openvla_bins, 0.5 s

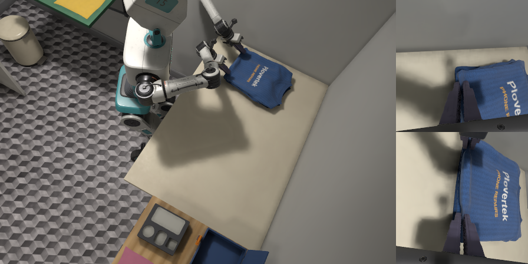R 177 -365 1885, 58 34 74, 71 24 -66, 6. L 280 -503 1955, 58 34 74, 71 25 -66, 7. Base. Camera 2405, 9 -40 -91

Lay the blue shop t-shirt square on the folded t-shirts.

133 130 123 127 129 128 60 133 130 122 127 130 127 59 128 128 128
